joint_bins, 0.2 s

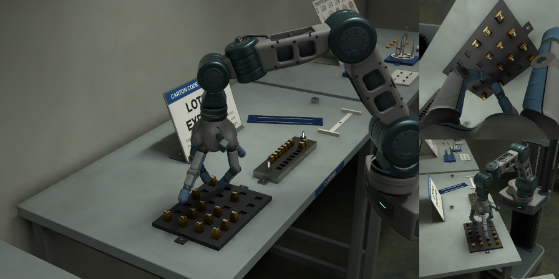R joints -48 52 23 89 3 68 33, 587 79 986, 1 -2 -100, 77 -64 2, 22, tips 0 -20 157, 124 0 139, 0 20 157, -124 0 138. Torso joints 577. Base. Camera 706 1186 1604, -9 -90 -42, -99 11 -3

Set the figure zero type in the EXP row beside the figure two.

138 100 153 90 129 143 144 34 128 128 128 128 128 128 128 128 128 128 128 128 128 128 128 128
